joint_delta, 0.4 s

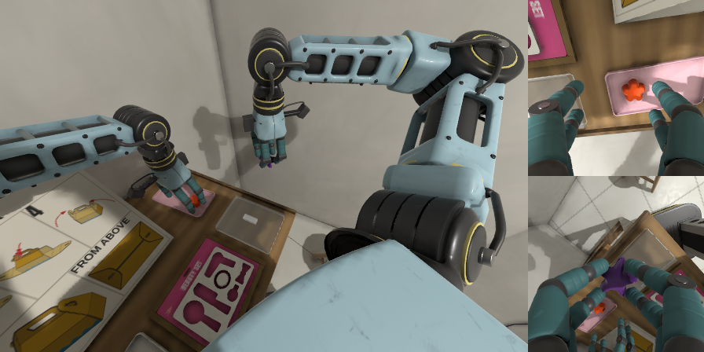R joints 142 68 -125 125 -68 92 72, 371 -262 202, 0 0 -100, -94 34 0, 15, tips 19 -15 129, 19 16 130, -19 19 130, -19 -20 131. L joints 112 1 -115 79 -62 72 88, 464 -49 110, 1 0 -100, 94 33 1, 74, tips 18 47 136, 19 -43 136, -19 -47 136, -19 48 136. Torso joints 629. Base. Head -38 50. Camera 114 -49 525, 50 -39 -77, -62 -79 0

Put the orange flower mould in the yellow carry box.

R500500500500500500500485t499505498i500489496m500486495r500516495 L500500500500500500500538t500519495i500477495m500481495r500517496 B500500500
